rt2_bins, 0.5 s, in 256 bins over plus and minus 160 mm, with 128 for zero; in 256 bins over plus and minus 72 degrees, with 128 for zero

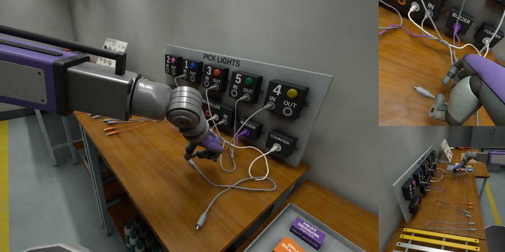R 572 -317 47, -4 27 -96, 98 -17 -9, 6, tips 18 30 104, 18 66 105, 6 36 86, -8 32 79, -18 32 70. Base. Camera 232 -633 390, 61 65 -46, 75 -66 6

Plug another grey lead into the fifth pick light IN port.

0 131 144 106 128 127 127 245 128 130 127 128 126 128 128 128 128 128 128 128 128 128 128 128 128 128
